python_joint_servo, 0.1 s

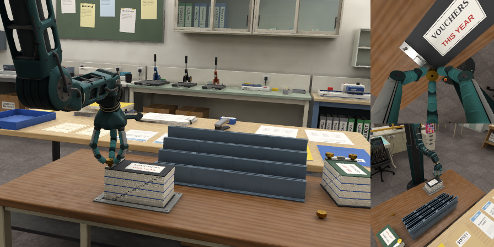R joints -21 10 86 12 -57 161, 471 169 133, 0 0 -100, -80 -60 0, 27, tips 0 -21 152, 18 11 152, -19 11 153. Torso joints 828. Base. Camera -288 -652 461, 80 58 -19, 59 -80 4
arm.servo_j([-0.364, 0.171, 1.499, 0.206, -0.999, 2.815])
arm.gripper.move(0.027)
arm.move_thumb(0.000, -0.021, 0.152)
arm.move_index(0.018, 0.011, 0.152)
arm.move_middle(-0.019, 0.011, 0.153)
torso.move(0.828)
base.move(0.000, 0.000, 0.000)

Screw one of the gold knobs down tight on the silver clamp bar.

arm.servo_j([-0.320, 0.196, 1.468, 0.394, -1.084, 2.507])
arm.gripper.move(0.036)
arm.move_thumb(0.000, -0.025, 0.152)
arm.move_index(0.022, 0.013, 0.153)
arm.move_middle(-0.023, 0.013, 0.153)
